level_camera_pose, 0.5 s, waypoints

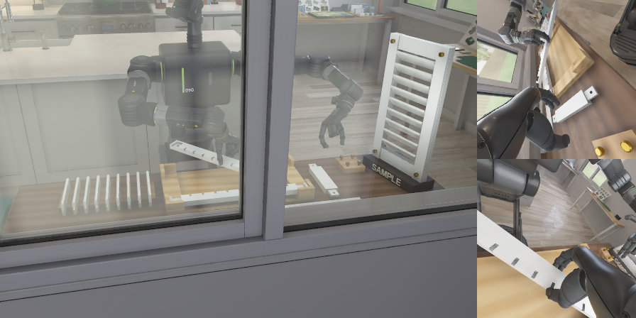R -43 773 1547, -3 100 0, 52 1 86, 37, tips 15 21 124, 23 72 125, 7 72 125, -10 43 56, -22 42 51. L 383 744 1638, 16 91 -39, 92 0 39, 61, tips 15 -9 124, 24 -85 126, 6 -85 125, -10 -40 66, -22 -39 60. Base. Camera 1653, 1 45 89, 100 -1 0
R489693637497600500552501586037t500500500i500500500m500500500r500500500l500500500 L596686660516591461592500539061t500500500i500500500m500500500r500500500l500500500 B500500500

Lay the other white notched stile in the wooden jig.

R491693649496600499494500600021t504541484i498479494m499479492r500499500 Ll501500499
